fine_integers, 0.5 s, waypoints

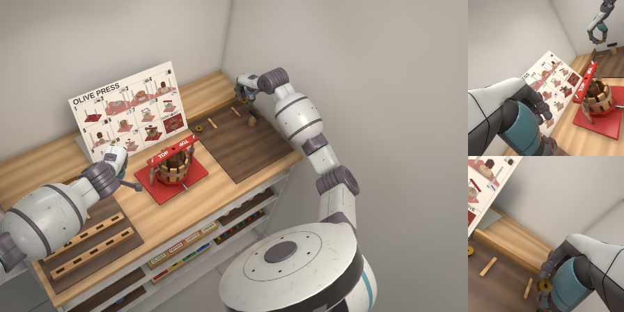R 782 -625 140, 3 -8 -100, 100 -6 4, 19, tips 21 36 153, 34 74 155, 8 76 154. L 654 15 258, 14 -10 -98, -81 56 -17, 35, tips 21 -30 154, 34 -85 155, 9 -86 154. Base. Camera -51 316 1430, 39 -45 -80, -60 -79 15
78156,-62510,13988,22320,20901,-489,1899,2127,3589,15288,3411,7443,15455,848,7613,15440,65401,1491,25839,-14129,27017,-2347,3525,2138,-3014,15354,3363,-8540,15498,907,-8619,15434,0,0,0

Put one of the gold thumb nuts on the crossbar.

74721,-43842,19812,19372,23715,-157,428,2294,5038,14911,3290,6652,15264,902,6971,15215,65397,1533,25859,-14128,27012,-2351,3519,2135,-2988,15356,3360,-8545,15496,907,-8607,15432,2,16,2
